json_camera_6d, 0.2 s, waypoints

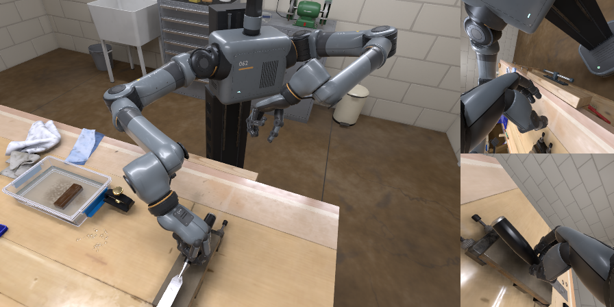R -89 233 612, -8 89 45, 93 23 -28, 16, tips 16 28 123, 25 61 125, 6 60 124, -14 43 56. L 100 -58 811, -24 94 23, 76 33 -56, 39, tips 17 -19 123, 26 -74 125, 6 -74 124, -13 -40 67. Camera 1570, 5 -74 -67
{"right": {"position": [-0.089, 0.233, 0.612], "rotation": [0.356, -0.399, 0.845, 0.931, 0.229, -0.285], "gripper": 0.016, "thumb": [0.016, 0.028, 0.123], "index": [0.025, 0.061, 0.125], "middle": [0.006, 0.060, 0.124], "ring": [-0.014, 0.043, 0.056]}, "left": {"position": [0.100, -0.058, 0.811], "rotation": [0.601, -0.045, 0.798, 0.764, 0.326, -0.557], "gripper": 0.039, "thumb": [0.017, -0.019, 0.123], "index": [0.026, -0.074, 0.125], "middle": [0.006, -0.074, 0.124], "ring": [-0.013, -0.040, 0.067]}}

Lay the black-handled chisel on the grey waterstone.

{"right": {"position": [-0.085, 0.239, 0.618], "rotation": [0.356, -0.398, 0.845, 0.931, 0.229, -0.284], "gripper": 0.001, "thumb": [0.020, 0.054, 0.114], "index": [0.024, 0.046, 0.120], "middle": [0.006, 0.048, 0.119], "ring": [-0.013, 0.042, 0.057]}, "left": {"position": [0.100, -0.058, 0.811], "rotation": [0.599, -0.042, 0.800, 0.765, 0.325, -0.556], "gripper": 0.039, "thumb": [0.017, -0.018, 0.123], "index": [0.026, -0.075, 0.125], "middle": [0.006, -0.074, 0.124], "ring": [-0.013, -0.040, 0.067]}}
